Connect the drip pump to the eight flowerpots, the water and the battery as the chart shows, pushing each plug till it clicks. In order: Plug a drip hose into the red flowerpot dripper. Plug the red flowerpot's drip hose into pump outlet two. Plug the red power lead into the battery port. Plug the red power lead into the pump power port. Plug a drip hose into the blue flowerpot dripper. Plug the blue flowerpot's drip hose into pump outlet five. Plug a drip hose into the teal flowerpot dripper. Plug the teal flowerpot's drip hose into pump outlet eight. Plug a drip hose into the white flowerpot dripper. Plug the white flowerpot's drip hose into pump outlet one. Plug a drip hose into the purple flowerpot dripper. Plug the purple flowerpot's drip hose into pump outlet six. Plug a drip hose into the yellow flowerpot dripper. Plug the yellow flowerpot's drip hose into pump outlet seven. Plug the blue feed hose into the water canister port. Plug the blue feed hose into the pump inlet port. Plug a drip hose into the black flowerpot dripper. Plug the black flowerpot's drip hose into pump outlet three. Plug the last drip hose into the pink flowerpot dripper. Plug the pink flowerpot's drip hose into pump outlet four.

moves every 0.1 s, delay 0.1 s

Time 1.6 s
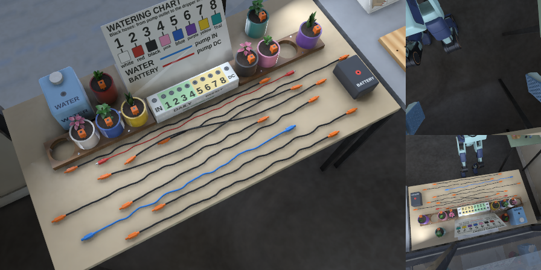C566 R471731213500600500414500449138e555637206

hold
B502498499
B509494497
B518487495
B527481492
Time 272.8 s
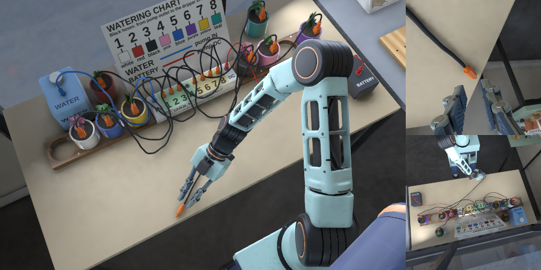C566 R483786320454571446577501436024e554658356

R496517495500490500500
R498514498
R500509499
R500505500501500500500
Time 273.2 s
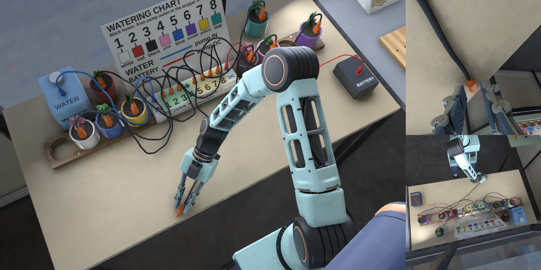C566 R480794317464570439586500449024e543665358

R500503500
hold
R500502501500500500490
R500502501500500500490
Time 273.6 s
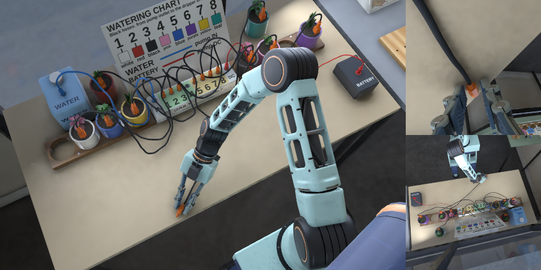C566 R480795317464571439586501450024e543666358

R500502501501500499490
R499502500501501499493
R499502500500501500493
R500502500500500500494
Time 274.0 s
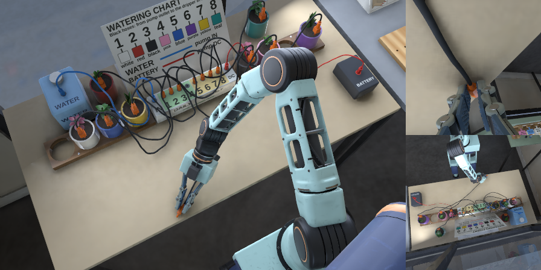C566 R480795317464571440586500449013e543666358

R500501500500500500494
hold
hold
hold
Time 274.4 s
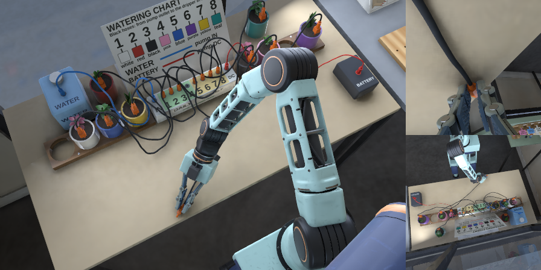C566 R480795317464571439586501449012e543666358

hold
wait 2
R500490500
R500477501501500499500
R499460504505497498500e492453475
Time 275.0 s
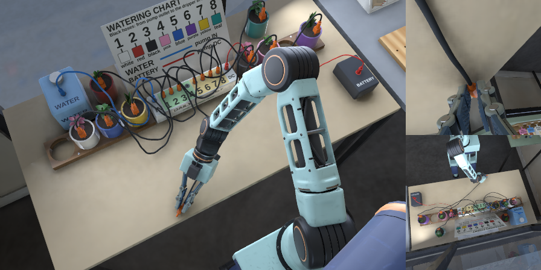C566 R480792317464571440586500449012e544665357

R499449509509494495500
R499448518517490491500
R499452527523486489500
R499457535527485488500
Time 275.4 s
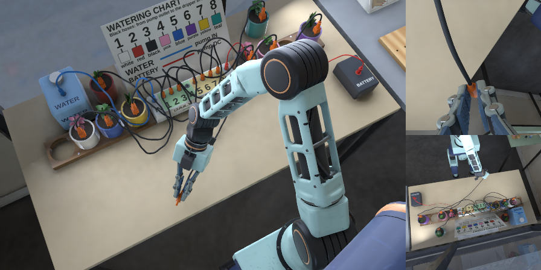C566 R480771323477584452591502459012e538640341

R500464540528485489500
R501471544529485492500
R502476547530485493500
R503480550531485495500
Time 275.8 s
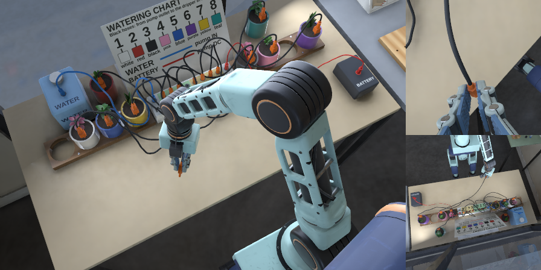C566 R481756341497599488598501481012e531623316

R504485550531485497500
R505491551531486498500
R505496549530486500500
R503500535522489501500
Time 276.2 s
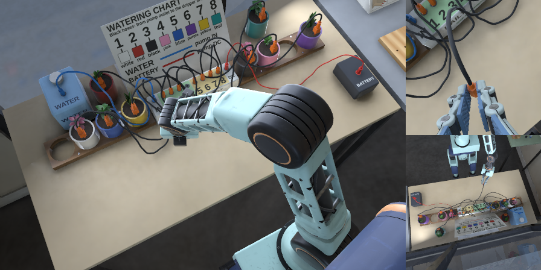C566 R483751362499595533600501502012e528618303

R502502518512494501500
R502504513508496501500
R501505512508497501500
R503509510507497501500
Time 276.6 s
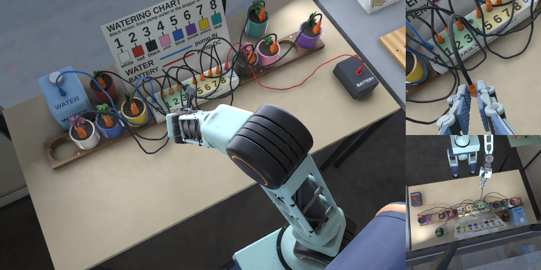C566 R484752371493587549599501512012e520620296

R502507510507497500500
R503505510506497500500
R502503511507497500500
R500501517509497502500e442561448
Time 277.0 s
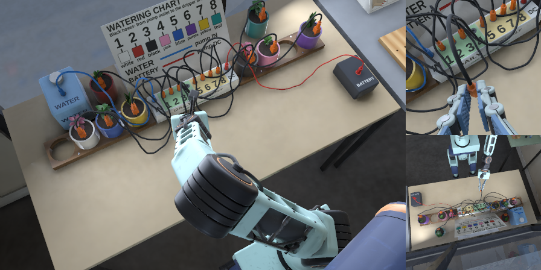C566 R485756375490583555599501517012e502629282

R499508528512495503500e443574467
R500517537513494503500e452577494
R500524546511495502500e465565520
R498526549e480546539
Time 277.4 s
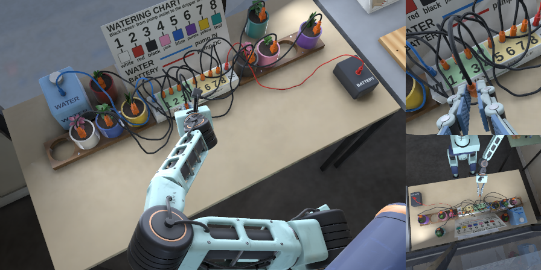C566 R485761387483573566597500524012e480657270

R497524544
R496517533
R497509518
R500504508
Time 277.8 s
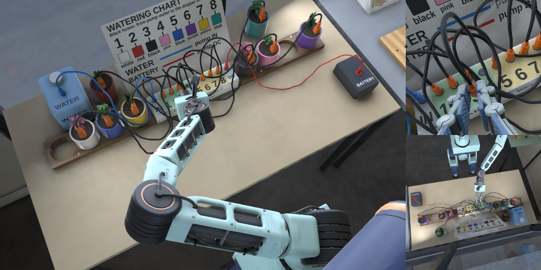C566 R483770404482571568597500526012e474671285

R501501502
hold
hold
R501496508
R503490519501500501500
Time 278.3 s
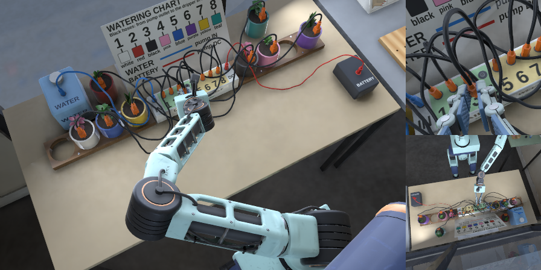C566 R483770405482571568597500525012e474672287

R504491527
R503497529
R502507521
R501516509
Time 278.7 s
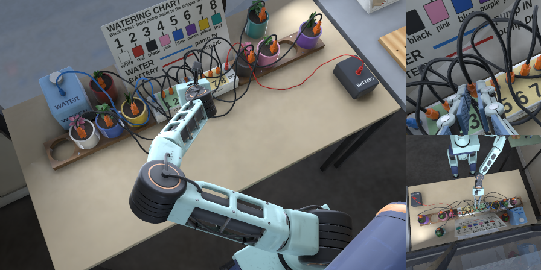C566 R484767415481570569597501525012e476671296

R500518501
R500516499
R500510500
R500505500
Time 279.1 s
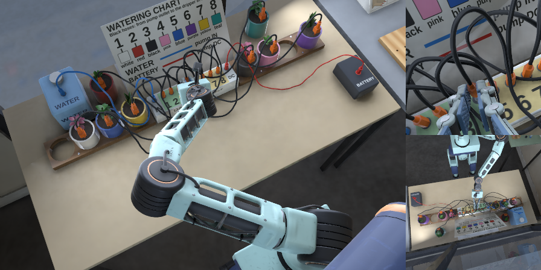C566 R484774417481570569597501525012e475678298

hold
R500501499
hold
hold
R500502499
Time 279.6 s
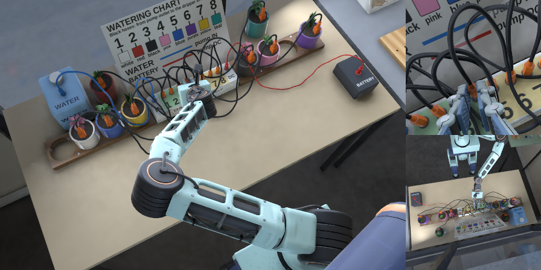C566 R485775417481570569597501525012e475679298

R499504499
R499508499
R500511499
R500512499
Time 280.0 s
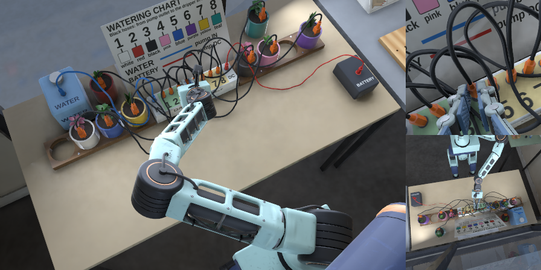C566 R484776417481570569597501525012e475680298

R500513499
R500513499
R500515498
R500516498
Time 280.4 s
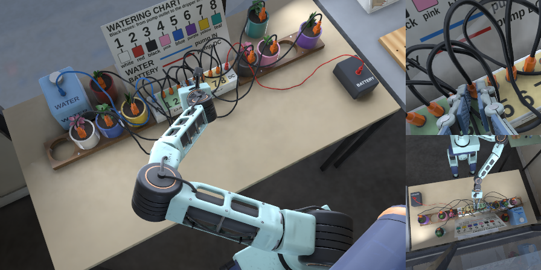C566 R484778417481569570597502525012e474683298

hold
hold
R500505500
R500499501
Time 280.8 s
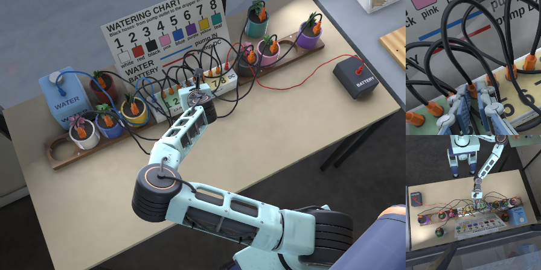C566 R485779417481569570597502525012e474684298

R500498501
R500498500
hold
hold
R500499500500500499510
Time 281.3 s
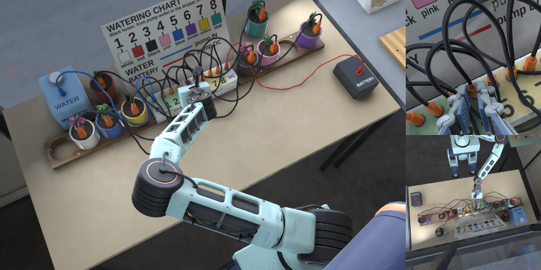C566 R484778417481570568597501525012e475681299

R500499500500500499509
hold
hold
R500497496
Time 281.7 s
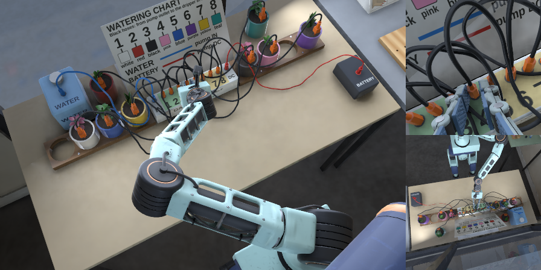C566 R485778417482571568597500525020e475681299

R502490490
R505481480
R509473469
R512468461500500500540
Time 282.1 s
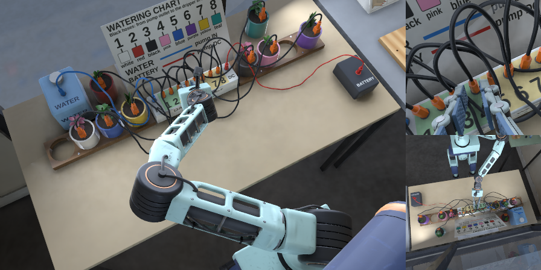C566 R485774413481571568597501526021e474676295

R513465457500500500540e506468458
R515464456500500500540e511465456
R517464458500501500537
R518464460
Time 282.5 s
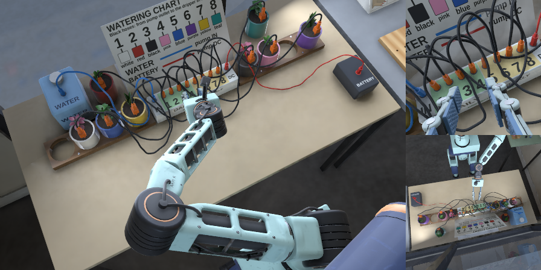C566 R491758394481570569597501526045e477662277

R518465462
R516471467
R513480477
R508488487
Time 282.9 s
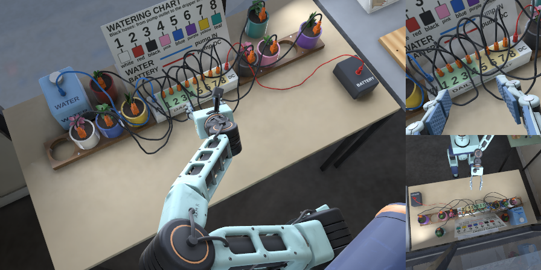C566 R498744378481570569597501525069e489645261

hold
hold
hold
hold
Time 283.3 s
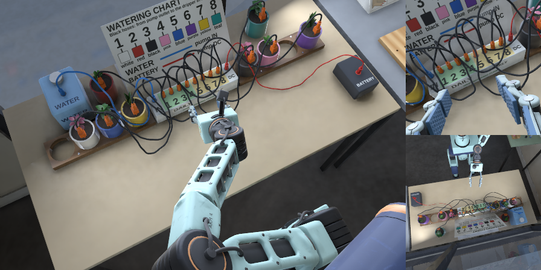C566 R500740374482570569597501525069e493641257

hold
hold
hold
hold
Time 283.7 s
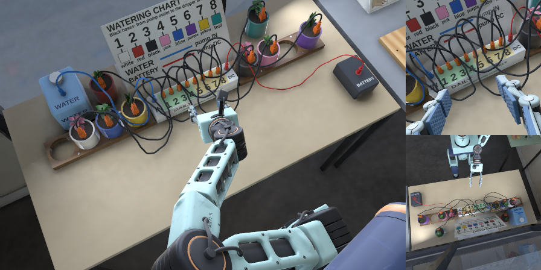C566 R500740375482570569597500525069e493641257

hold
hold
hold
hold
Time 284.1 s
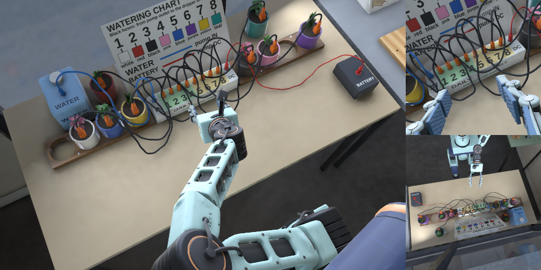C566 R500740375482570569597500525069e493641257

done
